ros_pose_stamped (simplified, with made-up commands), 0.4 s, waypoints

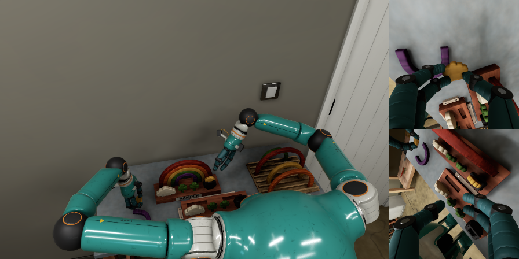R 402 75 171, -21 53 -82, 58 -61 -54, 30, tips 0 -24 146, 12 22 147, -12 23 147. L 382 413 69, 10 -20 -97, 93 -34 16, 22, tips 0 22 145, 12 -22 146, -12 -12 146. Base. Camera -372 332 1016, 76 -16 -63, -21 -98 -1
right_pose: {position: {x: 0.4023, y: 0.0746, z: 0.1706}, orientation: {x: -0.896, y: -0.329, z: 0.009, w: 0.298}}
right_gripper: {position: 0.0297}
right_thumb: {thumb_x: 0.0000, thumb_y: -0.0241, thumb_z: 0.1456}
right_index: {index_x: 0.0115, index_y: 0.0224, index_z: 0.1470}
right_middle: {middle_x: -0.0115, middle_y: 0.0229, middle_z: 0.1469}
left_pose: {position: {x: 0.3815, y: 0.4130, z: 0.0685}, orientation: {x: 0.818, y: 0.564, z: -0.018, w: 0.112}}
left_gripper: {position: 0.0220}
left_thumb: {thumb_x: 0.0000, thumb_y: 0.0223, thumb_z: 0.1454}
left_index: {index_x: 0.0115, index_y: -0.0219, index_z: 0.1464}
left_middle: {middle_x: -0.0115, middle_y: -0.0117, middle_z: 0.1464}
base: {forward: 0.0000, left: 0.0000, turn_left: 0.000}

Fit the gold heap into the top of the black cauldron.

right_pose: {position: {x: 0.4282, y: 0.0426, z: 0.1899}, orientation: {x: -0.924, y: -0.234, z: 0.074, w: 0.295}}
right_thumb: {thumb_x: 0.0000, thumb_y: -0.0242, thumb_z: 0.1456}
right_middle: {middle_x: -0.0115, middle_y: 0.0223, middle_z: 0.1468}
left_pose: {position: {x: 0.3871, y: 0.3430, z: 0.0870}, orientation: {x: 0.932, y: 0.307, z: 0.031, w: 0.191}}
left_gripper: {position: 0.0068}
left_thumb: {thumb_x: 0.0000, thumb_y: 0.0124, thumb_z: 0.1425}
left_index: {index_x: 0.0115, index_y: -0.0130, index_z: 0.1444}
left_middle: {middle_x: -0.0115, middle_y: -0.0039, middle_z: 0.1435}
